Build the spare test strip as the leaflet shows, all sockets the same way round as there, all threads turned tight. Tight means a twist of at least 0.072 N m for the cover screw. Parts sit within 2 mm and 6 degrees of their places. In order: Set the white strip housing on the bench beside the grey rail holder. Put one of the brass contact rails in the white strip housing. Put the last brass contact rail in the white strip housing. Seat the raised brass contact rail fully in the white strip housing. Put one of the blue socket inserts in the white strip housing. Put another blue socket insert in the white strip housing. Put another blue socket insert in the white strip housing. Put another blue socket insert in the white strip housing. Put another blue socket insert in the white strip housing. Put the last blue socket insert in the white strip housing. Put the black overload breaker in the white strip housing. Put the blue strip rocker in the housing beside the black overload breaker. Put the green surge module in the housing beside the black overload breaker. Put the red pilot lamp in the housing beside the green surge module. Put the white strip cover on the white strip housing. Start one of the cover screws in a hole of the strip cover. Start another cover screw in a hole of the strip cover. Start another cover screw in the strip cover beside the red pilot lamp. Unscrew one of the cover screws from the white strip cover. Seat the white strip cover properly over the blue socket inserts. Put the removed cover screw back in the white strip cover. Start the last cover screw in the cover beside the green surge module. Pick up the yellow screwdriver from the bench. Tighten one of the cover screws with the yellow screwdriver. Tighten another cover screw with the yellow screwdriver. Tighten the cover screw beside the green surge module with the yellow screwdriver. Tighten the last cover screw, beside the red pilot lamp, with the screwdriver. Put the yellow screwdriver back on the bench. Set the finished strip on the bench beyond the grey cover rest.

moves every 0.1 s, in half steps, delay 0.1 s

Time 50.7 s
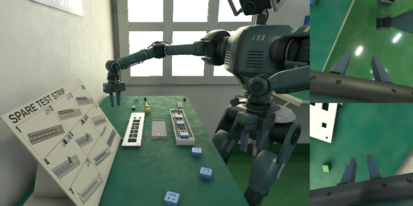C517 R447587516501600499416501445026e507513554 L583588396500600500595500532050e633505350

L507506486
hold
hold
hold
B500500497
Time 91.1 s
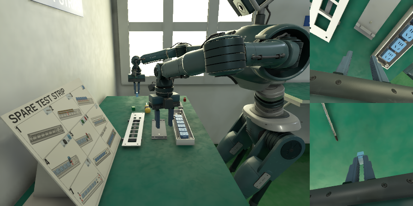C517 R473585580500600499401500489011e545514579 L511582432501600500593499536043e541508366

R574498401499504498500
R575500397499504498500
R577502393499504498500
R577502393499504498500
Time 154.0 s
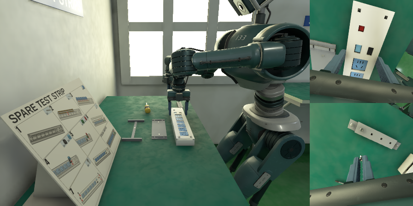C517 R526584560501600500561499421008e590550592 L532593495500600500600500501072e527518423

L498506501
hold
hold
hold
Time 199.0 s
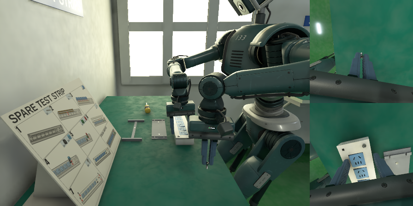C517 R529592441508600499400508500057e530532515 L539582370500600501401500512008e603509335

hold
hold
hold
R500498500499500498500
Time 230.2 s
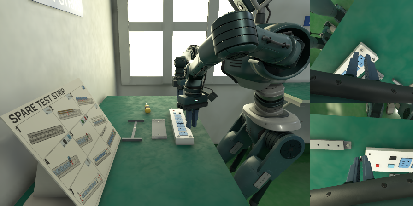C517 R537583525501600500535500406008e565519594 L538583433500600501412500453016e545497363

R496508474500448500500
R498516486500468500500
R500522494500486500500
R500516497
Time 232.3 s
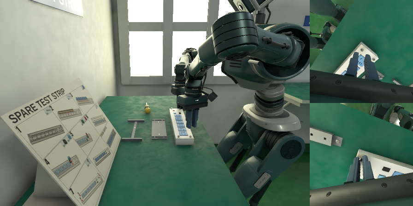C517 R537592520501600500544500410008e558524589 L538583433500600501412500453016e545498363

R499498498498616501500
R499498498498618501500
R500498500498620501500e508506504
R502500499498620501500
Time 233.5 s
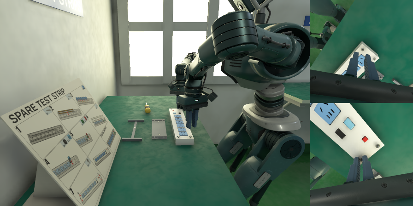C517 R537592520499600499419500559008e562532590 L538583433500600501412500452016e545498363

R502500499500620500500e503512500
R502498499500618500500
R500498500500618500500
R500500500498618501500
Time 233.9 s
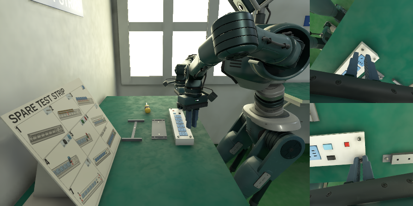C517 R537592520499600501495499600008e563535589 L538583433500600501412500453016e545498363

R500500500498618501500
R500498500500618500500e502512496
R500498500499618498500
R500498500499620498500
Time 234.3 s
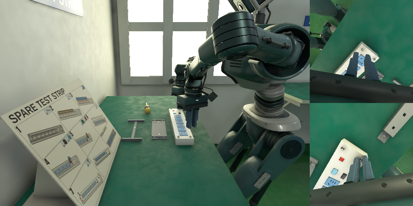C517 R537592520499600501574500567008e564539588 L538583433500600501412500453016e545498363

R500500500500610500510
R500500500500570500508
hold
hold
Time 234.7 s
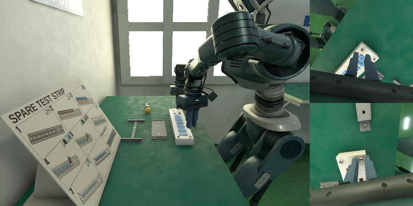C517 R537592520500600501600500509016e566542587 L538583433500600501412500453016e545498363

hold
hold
R500486500500498500500
R496472501500492500500
R485474504500474500500
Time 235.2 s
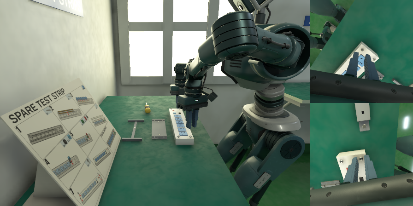C517 R537590520500600501599500510016e565542587 L538583433500600501412500452016e545498363

R474484509500452500540
R465494514501432502500
R456498516501416502500
R450500519502406499500e486476502
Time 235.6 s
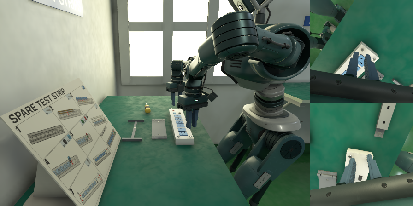C517 R531587522499600501587500549032e563538588 L538583433500600501412500453016e545498363

R447500518502400499500
R447500518500396500500
R447500518500394500500
R446500520500394500500
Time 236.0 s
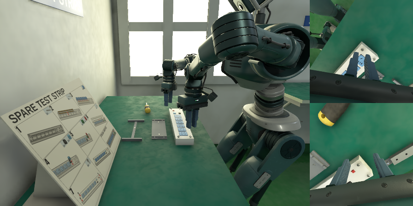C517 R519587526499600501531499595056e560534587 L538583433500600501412500453016e545498363

R447500518500396500500
R447500518500396500500
R447498518500396500500
R446498520500394500500
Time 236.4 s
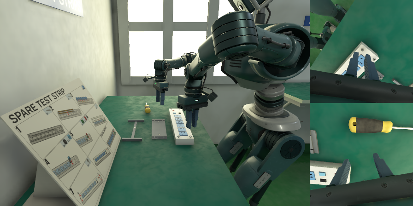C517 R508587530500600500455500589056e557532586 L538583433500600501412500453016e545498363

R447500518500396500500
R449500517500402500500
R453500516500410500500
R460498515500422500500
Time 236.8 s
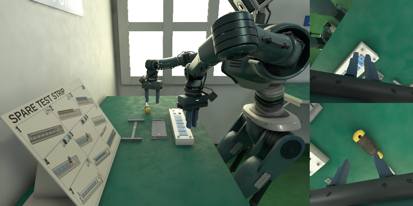C517 R496587534500600500406500535056e553530583 L538583433500600501412500453016e545498363

R471498512500440500500
R480500507501458502500
R488500505501474502500
R494500502500486500500
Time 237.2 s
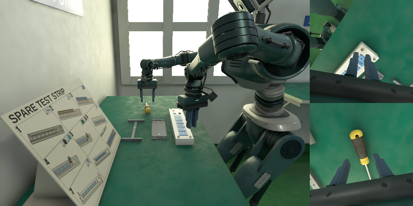C517 R491587536500600500400500495056e550528581 L538583433500600501412500453016e545498363

hold
hold
hold
R500512500
R500526500
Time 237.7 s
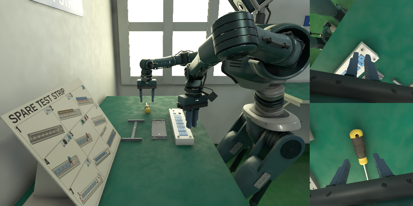C517 R490587536500600500400500491056e549528580 L538583433500600501412500453016e545498363

R500542500
R500548500
R501542502
R500532500
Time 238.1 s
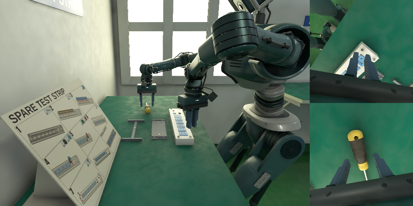C517 R490595537501600500400500492056e550531579 L538583433500600501412500453016e545498363

R500518500
hold
hold
R500498500500500500460
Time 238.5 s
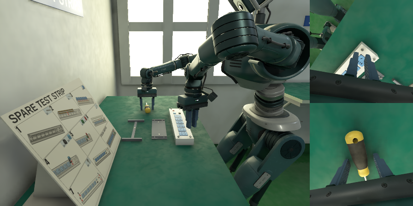C517 R490600537500600500400500492056e550533579 L538583433500600501412500453016e545498363

R500498500500500500460
R500500500500500500460
R500500500500500500460
R500500500500500500466
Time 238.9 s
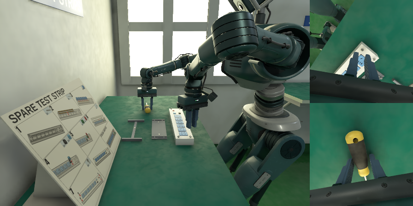C517 R490599537500600500400500492034e550533579 L538583433500600501412500453016e545498363

hold
hold
hold
R500486500 L500486500
R500470500 L500466500
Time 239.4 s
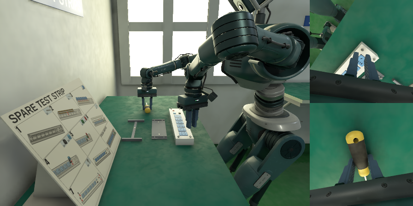C517 R490599537501600500400500492031e550533579 L538582433500600501412500453016e545498363

R502442499 L500436500
R508422491500502500500 L502412499
R530416467500512500500 L503390500e531444487
R553422442502520499500 L503376500e533440490
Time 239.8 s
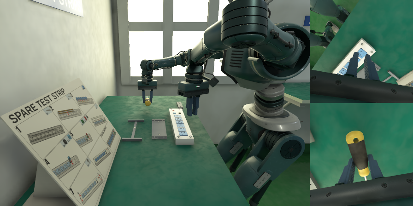C517 R492586535500600500400500493031e550529580 L538567432500600501412500452016e548492361

R567432428502524499500 L501372502e533444493
R575442418500526500500e487484490 L498374501499498498500e530450498
R578446416500526500500 L495386510500484497500e521452509
R575446415497528500500 L490406519502466499500e511452522
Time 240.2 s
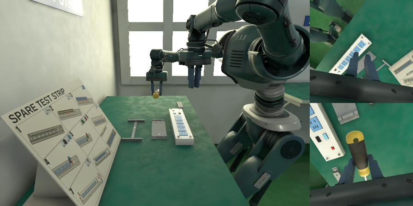C517 R506572519500600500401500512031e548525580 L537539433500600501413500451016e556479359

R569448411487528503500 L482440534500442500500
R559452406472524508500 L472472547499420498540
R538462408451516513500 L466492555499404498500e477460559
R516472416435510519500 L465498558500398500500e480458564
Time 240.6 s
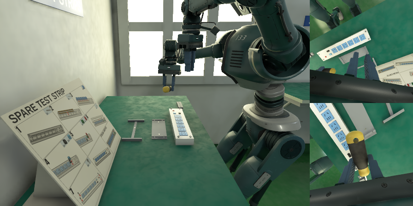C517 R520560499494599486405499530031e544524575 L533528441500600501447501415020e555470367

R499476428427506522500 L464500559501396502500e485460565
R490478435427504525500 L465500558500396500500e487464568
R484480440427502525500 L465500558500396500500e490468572
R483478446427500525500 L465500558502396499500e493470572
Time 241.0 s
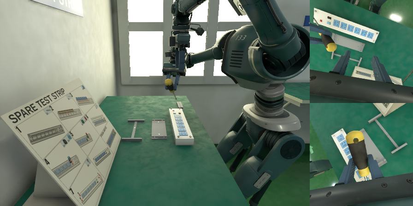C517 R520556484477577440406500535031e554532583 L525528454500600500522500402055e551461382

R483478452428500527500 L466500555502400499500
R482478457431500527500 L470500551500408500500
R483480465438500523500 L474500543500422500500
R487482472447500521500e520530493 L479500534501438502500e503486547
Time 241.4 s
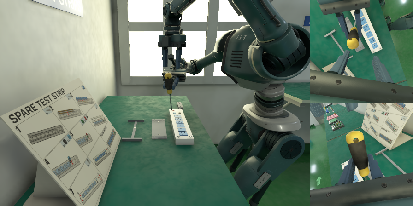C517 R517551474468533411406500534031e567543587 L518528465500600500581500441056e549456397

R490490482463502515500e506514495 L485500523501458502500
R492496491478502508500 L492500515500474500500
R496498495490502503500 L497500505500488500500
R499500498496500501500 L498500501
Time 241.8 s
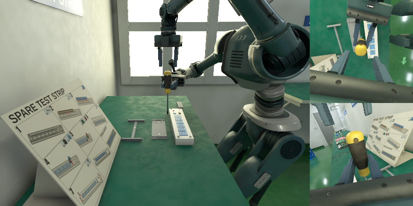C517 R515549470465507407406500535031e570548586 L515528470500600500594500466056e550454405

hold
hold
hold
L500508500500498500500
L498520501502496499500
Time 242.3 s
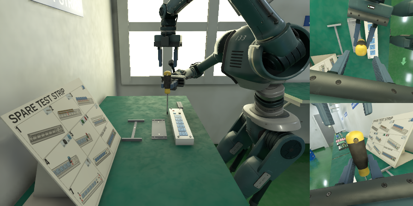C517 R515549470465506406406500535031e570548586 L515528470500600500594500466056e550454405

L498536501500496497500
L498546501499496498500
L498550501500496500500
L500550500
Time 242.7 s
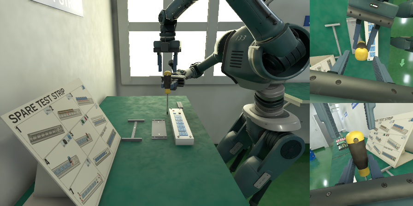C517 R515549470465506406406500535031e570548586 L515535470501600501595499469056e547456406

L500540500
L500526500500500500460
L500512500500500500460
L502502499500500500460
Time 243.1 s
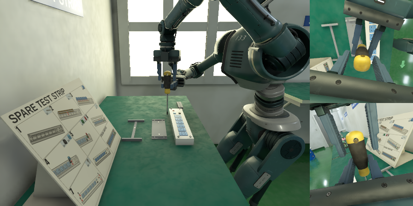C517 R515549470465506406406500535031e570548586 L515544470501600501595499470052e544459407

L500500500500500500460
L500500500500500500466
hold
R502498499500500500527
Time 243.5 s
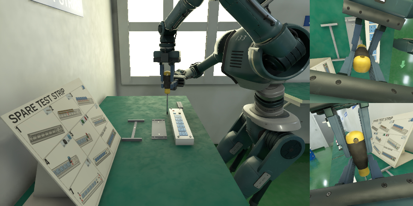C517 R515549470465506407406500535031e570548586 L515544470501600501595499470032e544459407

hold
hold
hold
hold
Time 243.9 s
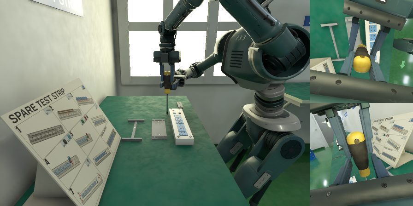C517 R515548470465506407406500535051e570548586 L515544470501600501595499470032e544459407

hold
R500502503
R503500513
R509498529
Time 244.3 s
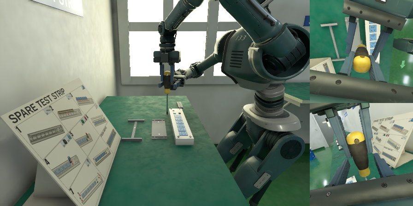C517 R515549470465506406406500535058e570548586 L515544470501600501595499470032e544459407

R518496555500502500500 L502498499500492500500e507490505
R523496580498506501500 L502498493500482500500
R517498588498512501500 L504498489500472500500
R505500587500520500500 L504500486500466500500
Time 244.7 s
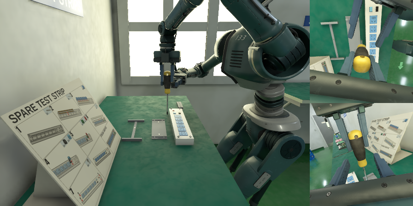C517 R518548481463506407407500537058e583548592 L515544470501600501597499476032e545458408

R499500585500524500500 L503500485500462500500
R494500589500528500500 L504500481500454500500
R489502593499534498500 L506500479500446500500
R488504591499536498500 L506500476500442500500
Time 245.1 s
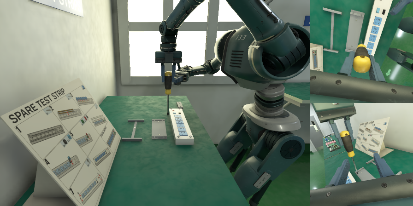C517 R519548500449507414414499551058e602543597 L516544466501600501600499506032e548455406

R486504601498540501500 L508500472500428500500e514488483
R485504615498546501500 L510500465500414500500e506502464
R487504618500546500500 L510500460499404498500e504506455
R488502613500544500500 L511500457499396498500e504510449
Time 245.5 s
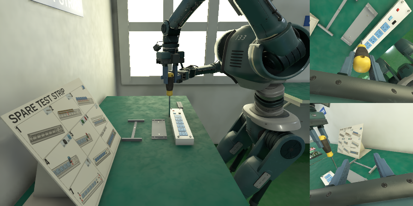C517 R516548521427506432432500573058e621541596 L518544460500600502583499556032e551453402

R488502594500536500500 L511500457500390500500e505512446
R492504565499526498500 L511502457500390500500e506514445
R495502538499516498500 L511502457499390498500e507514450
R499500517 L512502456500388497500e507520447
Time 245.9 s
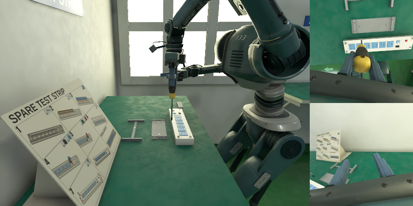C517 R514549540412506452452499588058e632540593 L520544451499600502518499598032e552455390

L512500456500388497500e508522444
L512500456499390498500e509524445
L512500458499394498500e511524451
L512502461499400498500e514520457
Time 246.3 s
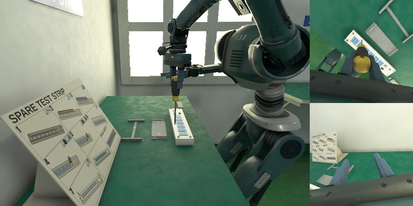C517 R514549542411506455455500589058e633539592 L523545441499600501439499579032e554460378

R500500500 L508502467499412498500e518506472
L507500471499428498500e521494485
L506498479500448500500e519490492
L504500486500466500500
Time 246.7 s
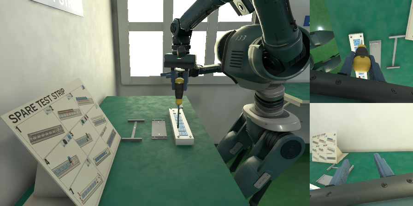C517 R514549542411506455455500589058e633540592 L525545434500600500403500526032e558462372

L502500493500480500500
hold
hold
L500512500
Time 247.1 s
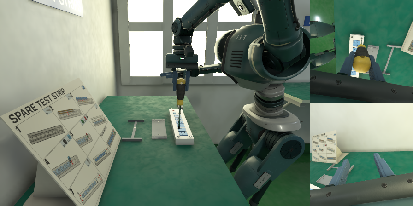C517 R514549542411506455455500589058e633539592 L525545432500600500400500509032e560461371

L498524501
L498528501
L500524500
L502522499
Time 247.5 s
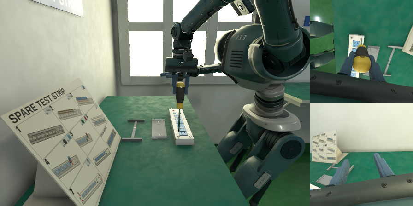C517 R514549542411506455455500589058e633539592 L525549432500600500400500509032e558462372

L500520500
hold
L500504500
hold
